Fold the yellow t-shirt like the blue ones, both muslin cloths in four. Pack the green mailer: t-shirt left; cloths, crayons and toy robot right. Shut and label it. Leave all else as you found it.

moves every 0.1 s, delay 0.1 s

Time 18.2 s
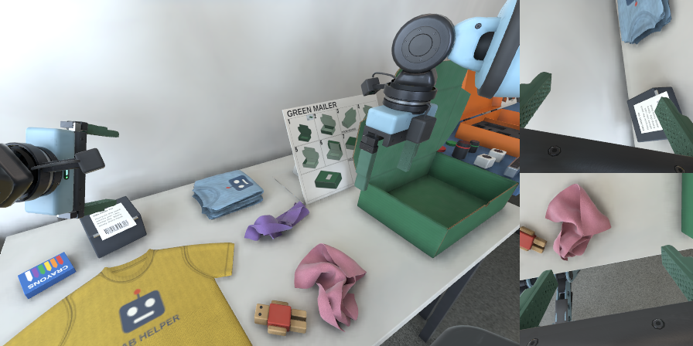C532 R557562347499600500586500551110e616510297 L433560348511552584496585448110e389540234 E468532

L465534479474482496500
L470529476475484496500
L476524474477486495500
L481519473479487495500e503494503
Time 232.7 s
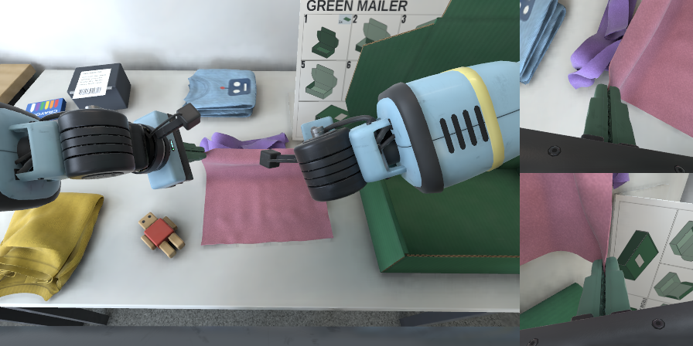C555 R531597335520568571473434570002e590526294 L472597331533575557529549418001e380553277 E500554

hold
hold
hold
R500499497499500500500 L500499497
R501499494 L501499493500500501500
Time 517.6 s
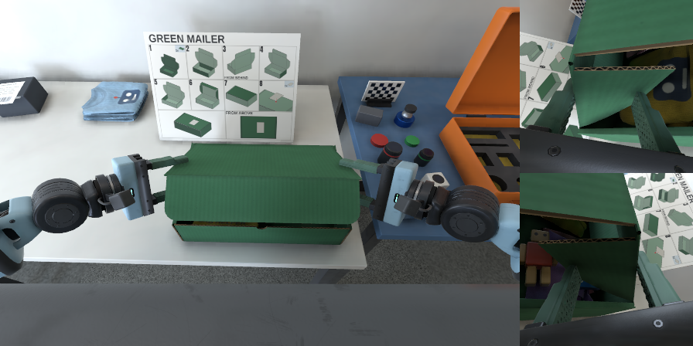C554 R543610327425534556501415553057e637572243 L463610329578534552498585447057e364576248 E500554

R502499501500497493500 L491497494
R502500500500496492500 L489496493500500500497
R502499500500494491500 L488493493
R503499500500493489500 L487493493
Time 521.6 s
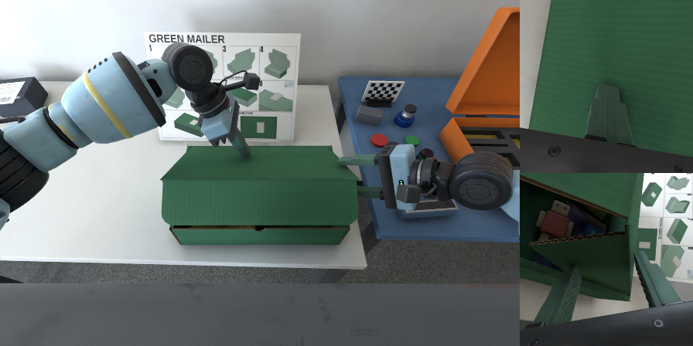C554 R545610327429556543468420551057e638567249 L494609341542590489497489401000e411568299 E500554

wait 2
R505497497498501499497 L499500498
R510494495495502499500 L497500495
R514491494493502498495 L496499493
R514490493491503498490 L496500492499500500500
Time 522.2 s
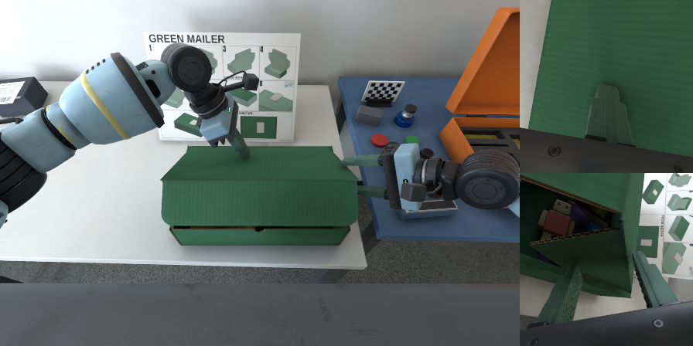C554 R547609326430558543469422554054e639565248 L494609340542590489497489401000e410568298 E500554

R511490493489505499500 L497500495e495497499
R506490492489507499494 L498501498
R504490493489508499500
R503491493489509500495
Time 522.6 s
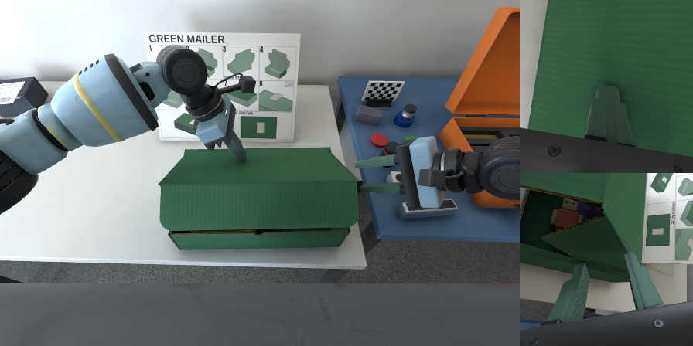C554 R551604323434565538472432567038e641560246 L492609339542590488497489401000e408567298 E500554

R502492493489509500500
R502492493488509500495
R502492493488509500500
R502493494489509500495
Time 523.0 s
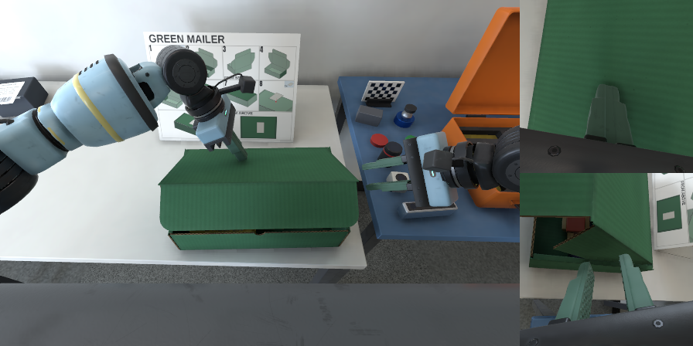C554 R553601320440571535482445581028e641558246 L492609339542590488497488401000e408567298 E500554

R501494494489509500500
R500494494489509500494
R501494494489509500500
R501495493488509500495
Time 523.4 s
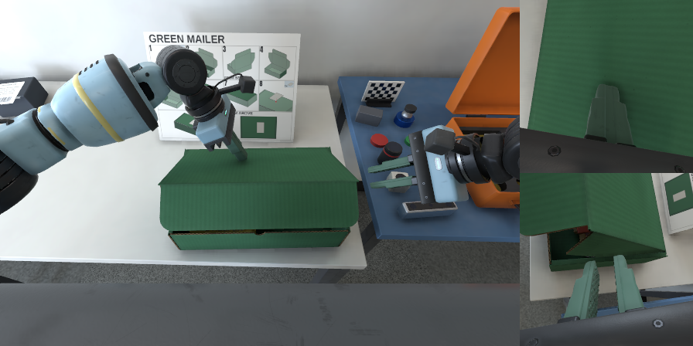C554 R553597317444577531495459591017e641557247 L492609339542590488497488401000e408567298 E500554

R501496493488509499500
R500496493489509499500
R499496494491511499500
R498496494492512499497
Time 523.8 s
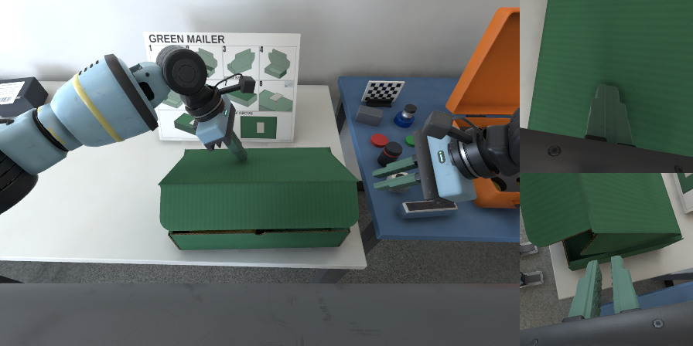C554 R554595314448582525508475597012e640556249 L492609338542590488497488401000e408567298 E500554

R496497494493512499500
R493497494493512498500
R490496493493512498500
R488497493493513498500
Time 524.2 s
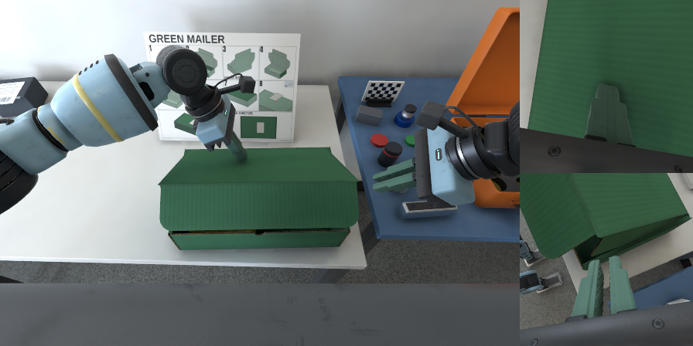C554 R552594311455586525526486596008e639557252 L492609339542590488497488401000e408567298 E500554

R487497494493513498500
R485497494493512499503e488502522
R483497493493512499503
R482498493492513498495
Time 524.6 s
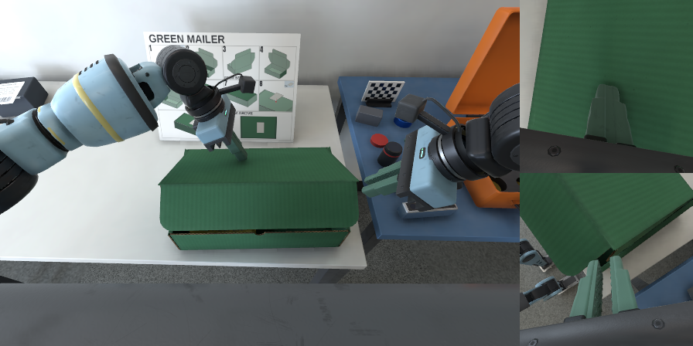C554 R546592308461589524543495590011e635558260 L492609338542590488497488401000e408567298 E500554

R481498494492513498500
R481498493493512498495
R481499493493512498500
R480499493493513499500
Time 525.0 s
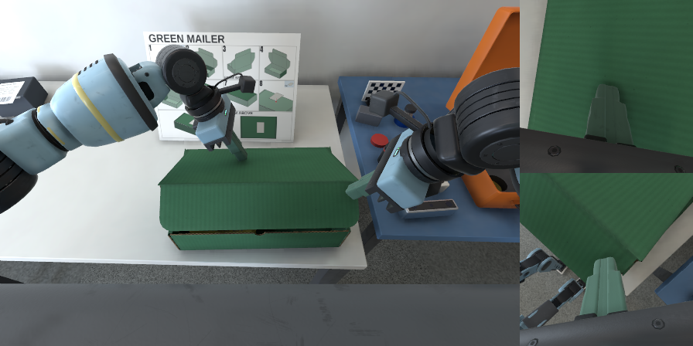C554 R538591305468593521560503580000e627560272 L492609338542590488497488401000e408567298 E500554

R480500493494512499500
R481501493496511499500
R480502494499511499500
R479503494502510500500
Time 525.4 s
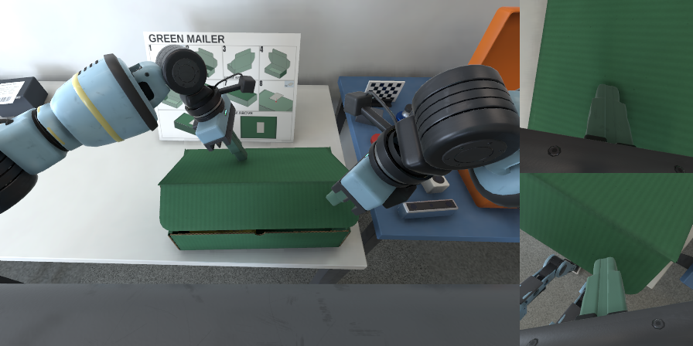C554 R529591302473595518573508567000e617562282 L492609338542590488497488401000e408567298 E500554

R477505494504509500500
R476507494504509500500
R475509495504509500500
R474511494504509500500
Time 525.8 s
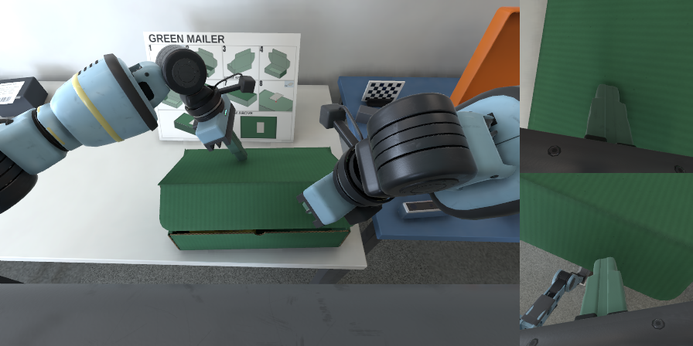C554 R518594300478594527584504554000e602566292 L492609338542590488497488401000e408567298 E500554

R473512494504509500500e464507514
R473512494503508500500e466500514
R476511495503507500500e469493513
R479510496503507500500e473490512
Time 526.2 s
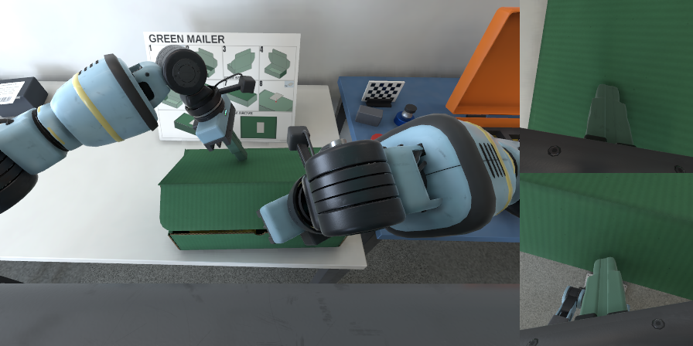C554 R508598298482592534590501544000e591568297 L492609338542590488497488401000e408567298 E500554

R483508496502505500500e478491509
R488506497501503500500e483494506
R494503499501502500500e491497503
R498501500
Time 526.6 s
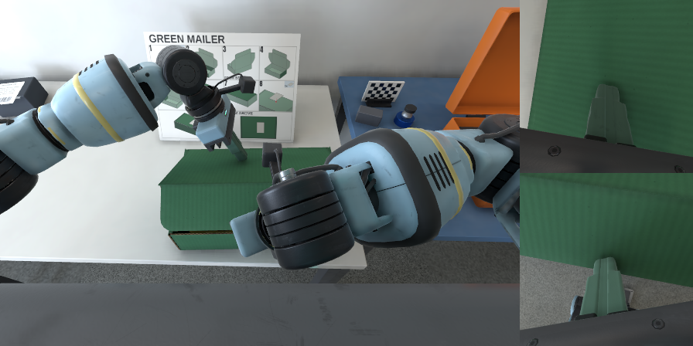C554 R500602296485591539593499537000e580564301 L492609338542590488497488401000e408567298 E500554

hold
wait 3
R500501499
hold
hold
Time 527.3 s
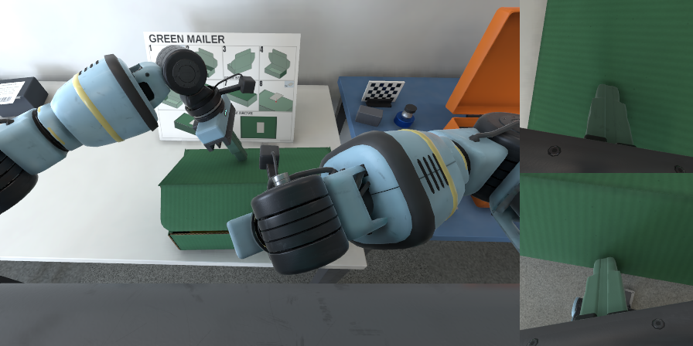C554 R500602296485591540593499536000e580564301 L492609338542590488497488401000e408567298 E500554

hold
R500502501
R499504501501500501500
R499505501502501501500 L501500499
R499506501502501501500
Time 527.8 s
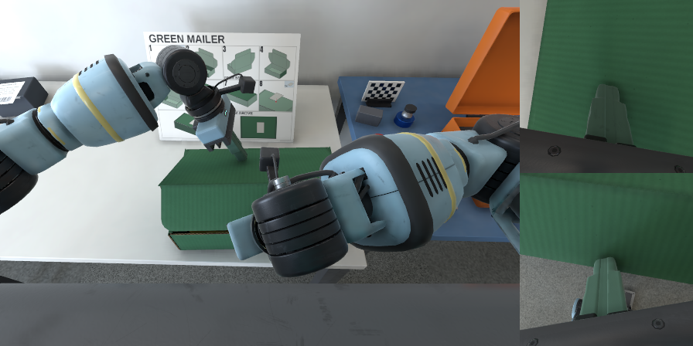C554 R500603296484590541593500536000e580565301 L492609338542590488497488401000e408567298 E500554

R499508502503500502500 L500501499501501500500
R499509503504500502500
R500509504504501502500 L500501500
R500509504504501502500 L500501500
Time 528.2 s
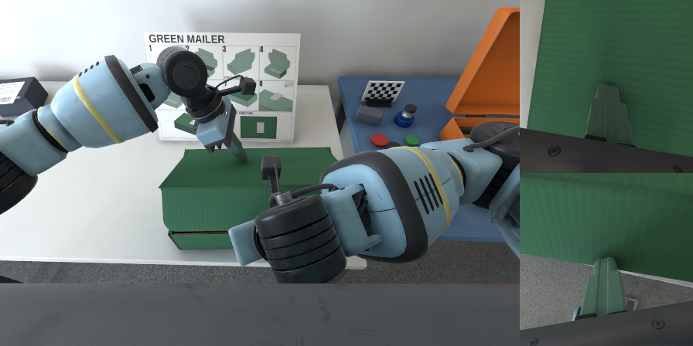C554 R499607297483587546593500536000e581567300 L492609338542590489496489401000e408567298 E500554

R500509504505501502500 L500501499
R500509505505501502500 L500501499
R499509506505501502500 L500502499
R499509506506501502500
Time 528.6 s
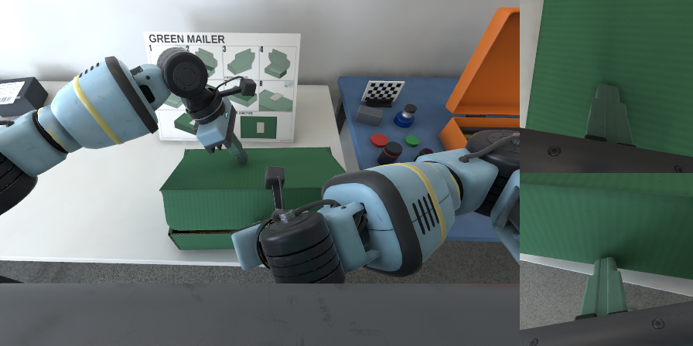C554 R499611299481583553594500534000e582570298 L493610338542590489496489401000e407568298 E500554

R500508505506501502500e501503499 L500502499
R500508505505502502500 L500503499
R500508506505502502500 L500503499
R500508506505502502500 L500503499
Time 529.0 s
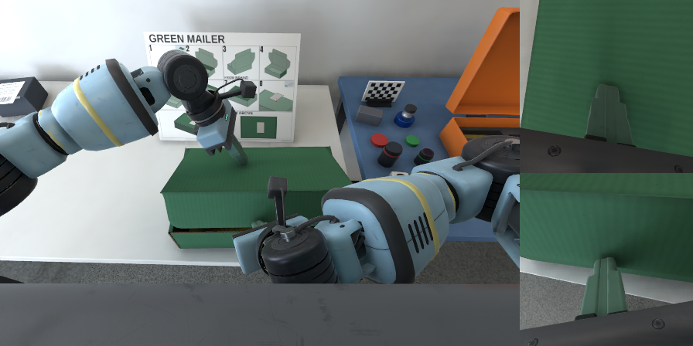C554 R499614301479577560595500532000e582572298 L493610337542590489496489401000e407568297 E500554

R500507506505501502500 L500504498
R500507505504501501500
R500505504503501501500 L500503499
R500504504502501501500 L500503499
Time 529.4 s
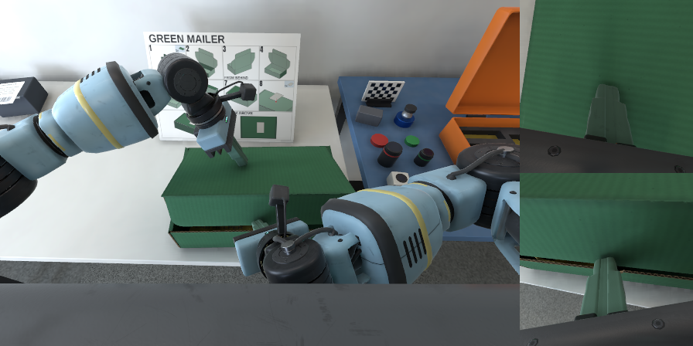C554 R499617303479573565595500531000e582575297 L493611337542590489496489401000e407569297 E500554

hold
hold
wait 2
R500501502 L500502499
R500502503
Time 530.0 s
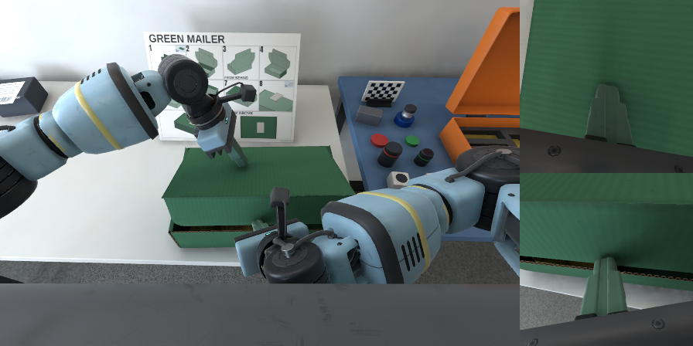C554 R499618303479572566595501530000e583575296 L493612336542590489496489401000e407569297 E500554

R500502503 L500503499
R500503503 L500503499
R500504503 L500504498
R500504503 L500504498
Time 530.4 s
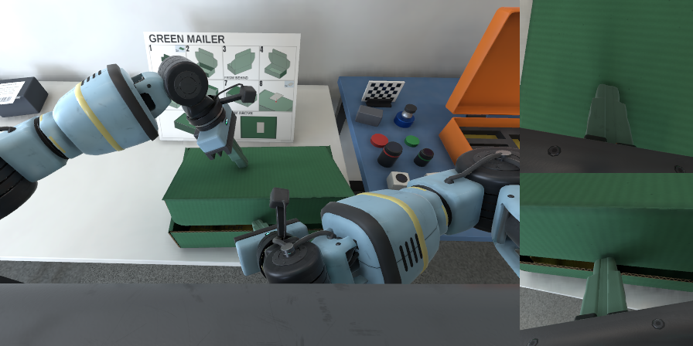C554 R499619304479572566595501530000e583576296 L493612336542590489496490401000e407569297 E500554

R500504502 L500504498
R500504502 L500505498
R500505502e499499501 L500505498
R500505502 L500505498
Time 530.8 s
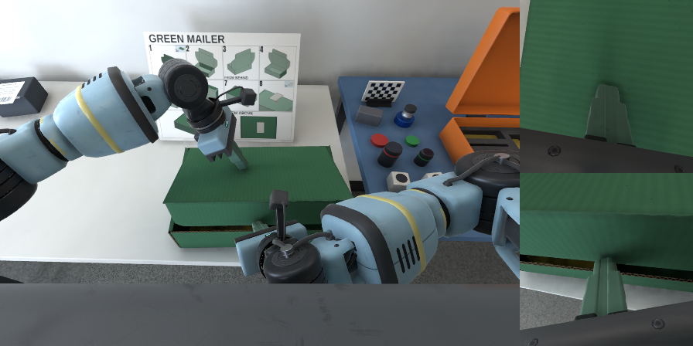C554 R499621304479572566595501530000e583576296 L493613336542590489496490401000e406570297 E500554

R500504502 L500506498
R500503501 L500506498
R500502501 L500507498
R500502501 L500508498
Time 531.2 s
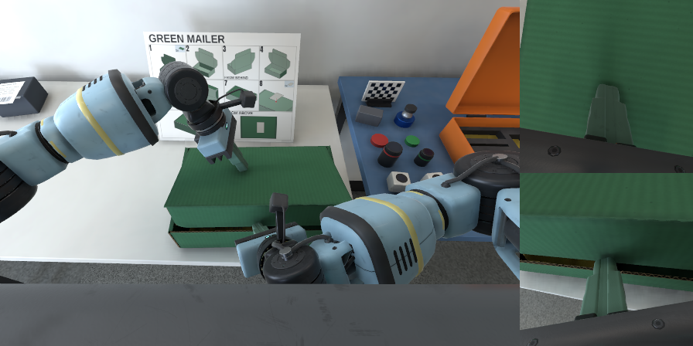C554 R499623304479572566595501530000e583577295 L493614335542590489496490401000e406571296 E500554

R500501501 L500508497
R500501501 L500509497
R500500501 L500509497
R500499501 L500509498
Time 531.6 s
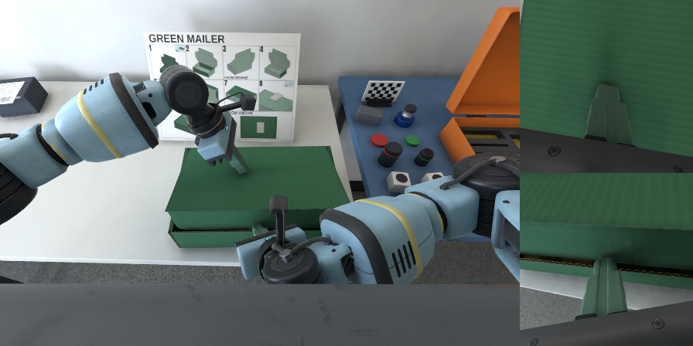C554 R499624304479573565595501530000e583577295 L493616335542590489496490401000e406571296 E500554

R499499501 L500508498
L500507498
hold
hold
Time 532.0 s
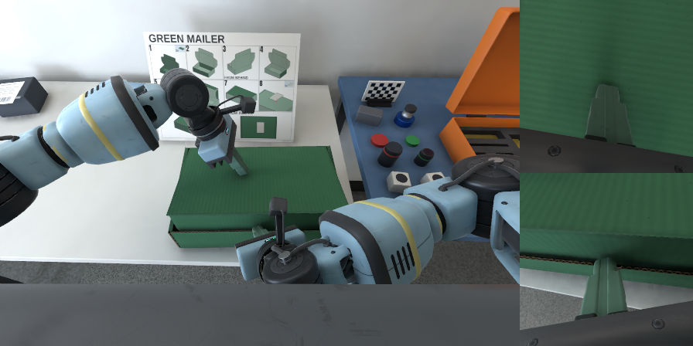C554 R499624303479573565595501530000e583578295 L493617334542590489496490401000e406572296 E500554

hold
R501495498
R502491495
R503488494 L500505499
R503488493499500499500 L500504499
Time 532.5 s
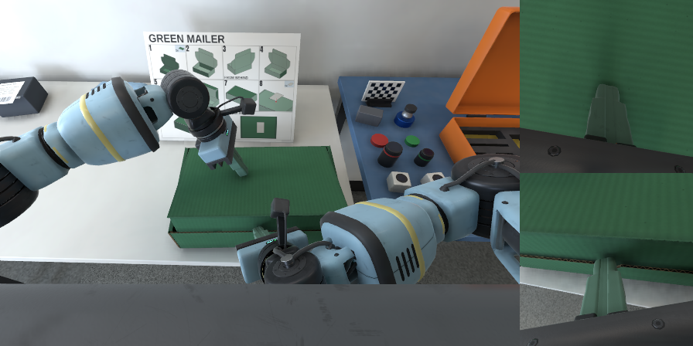C554 R500622302479572566595501530000e583578295 L492618334542590489496489401000e406572295 E500554

R505485494495500499500
R507483497492499499500e509485504 L500503499
R509481498490498499500e512481504 L500504499
R509480498489498498500e513482503 L500505499
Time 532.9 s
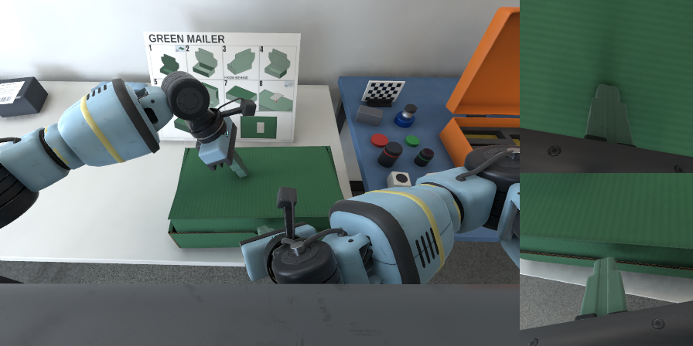C554 R502615300479578559595502531000e585574296 L492618334542590489496489401000e406572295 E500554

R510480499489499498500e514483501 L500504499
R511480499489499499500 L500504499
R512482499489499498500 L500505499
R513484499490499498500 L500505499
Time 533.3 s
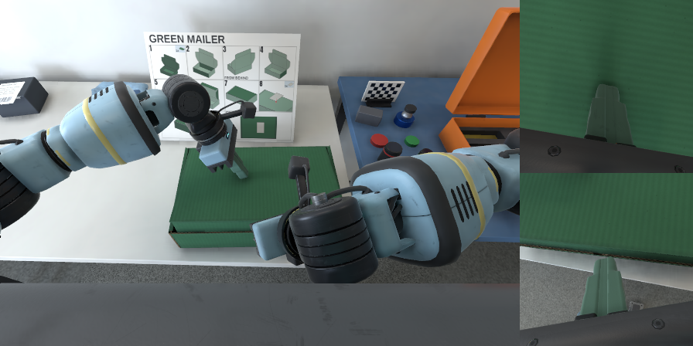C554 R507607299480587545594506532000e591567297 L493620334542590489496489401000e406573295 E500554

R513486500491499499500
R513489500492499500500 L500503499
R515490503494499500500 L500504499
R517491506495499500500
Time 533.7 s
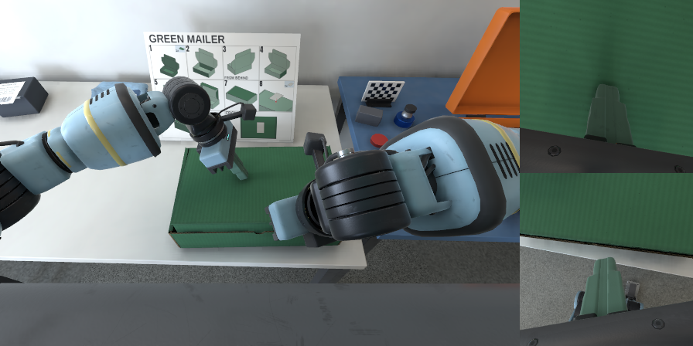C554 R513601299480592533594509533000e598562295 L492621334542590489496489401000e406573295 E500554

R519491508495499500500 L500503499
R520492509496500500500
R520493511496500500500 L500503499
R521494512496500500500
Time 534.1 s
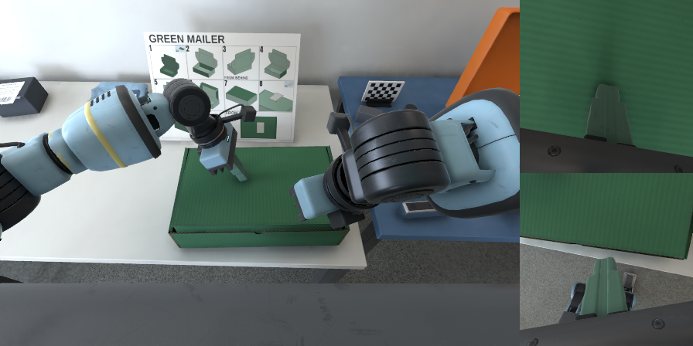C554 R521597302479594526594511533000e608558291 L492621334542590489496489401000e406574295 E500554

R521494513496500500500 L500503500
R521494513496499500500
R521495514496499500500 L500503500
R520496514496500500500
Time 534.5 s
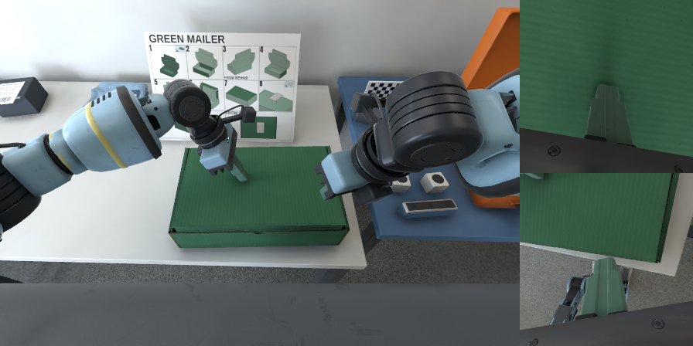C554 R532594308478596519593514533000e618555283 L492622334542590489496489401000e406574295 E500554

R519496515497500501500
R518496515 L500502500
R517497515
R517497516
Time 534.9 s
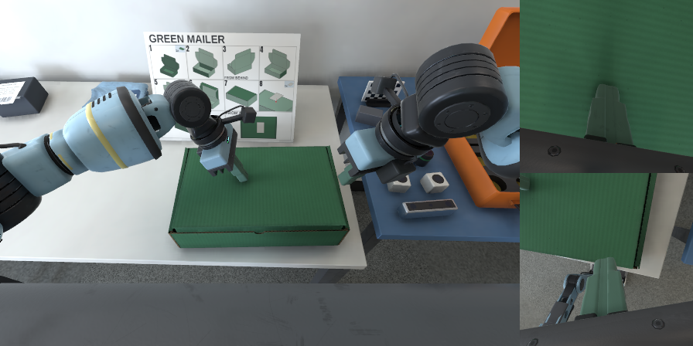C554 R540593315477596516593516533000e623554278 L492622334542590489496489401000e406574295 E500554

R517497517500500501500e509494492
R516497517 L500502499
R516497517
R515497517500500501500 L500501500
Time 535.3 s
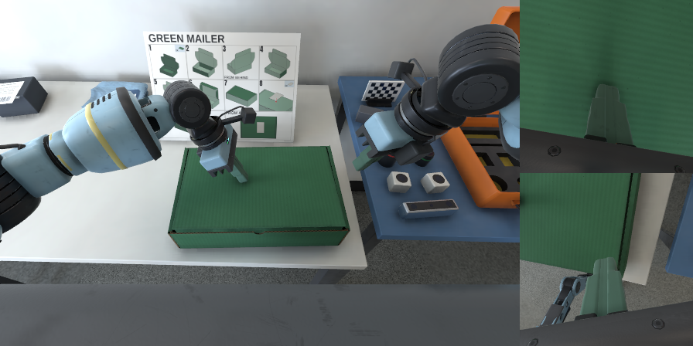C554 R547591322476596516593517533000e626551275 L492622333542590489496489401000e406574294 E500554

R513499516
R511500514
R509500511501500500500
R506500508
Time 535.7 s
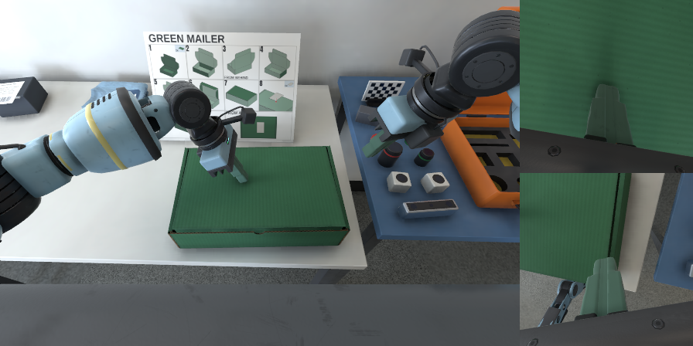C554 R552590327475596516592518533000e627551274 L492622333542590489496489401000e406574294 E500554

R503500505
hold
R500500500
hold
hold
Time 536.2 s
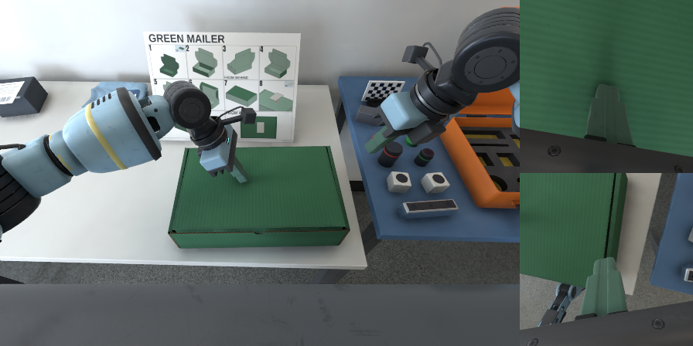C554 R553590329475595516592518534000e628551274 L492622333542590489496489401000e406574294 E500554

L500502500
L500503500
L500504500
hold
L500503500
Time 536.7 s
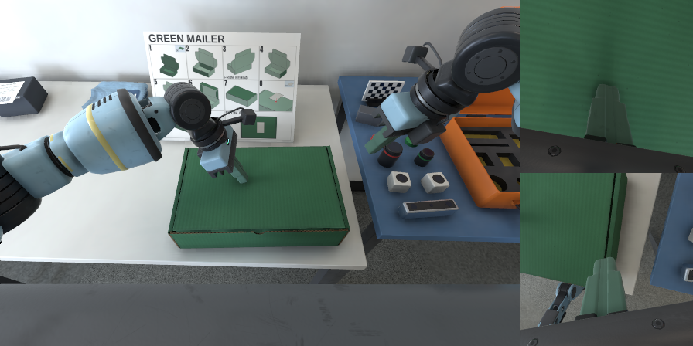C554 R553590329475595516592518534000e628551274 L492623333542590489496489401000e406575294 E500554

L500504500
hold
L500503500
L500503500
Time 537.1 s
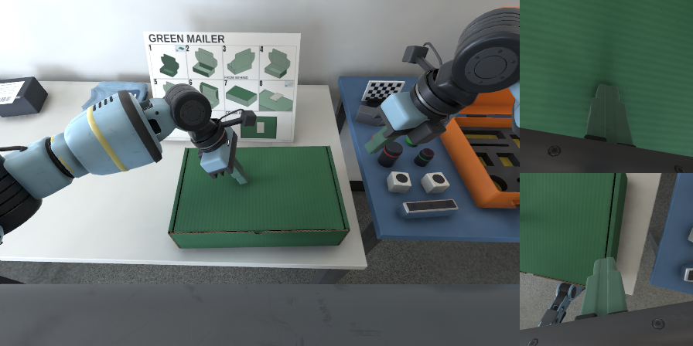C554 R553590329475595516592518534000e628551274 L492623333542590489496489401000e406575294 E500554

L500504500
L500504500
L500504500
L500504500
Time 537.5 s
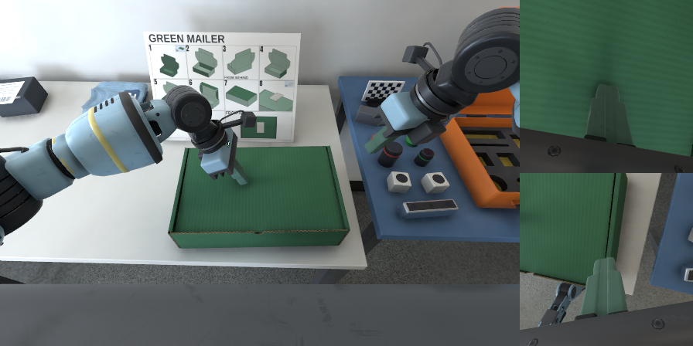C554 R553590329475595517592518534000e628551274 L492624333542590489496489401000e406575294 E500554

L500504500
L500505500
L500506500
hold
L500500501500500500500
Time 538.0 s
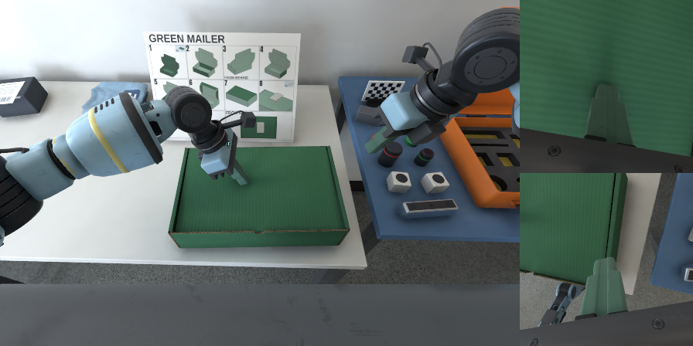C554 R553590329475595517592518534000e628551274 L492625333542590489496490401000e406576294 E500554

L500500500
hold
hold
hold
hold
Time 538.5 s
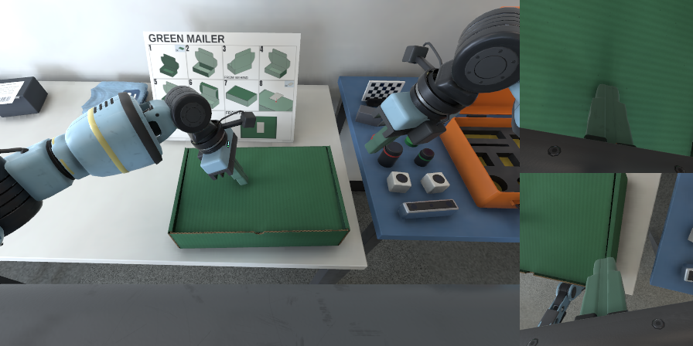C554 R553590329475595517592518534000e628551274 L492624333542590489496490401000e406576294 E500554

L499494501501499501510
L498486501503499502500
L496478501505499502500
L494476502506498502503
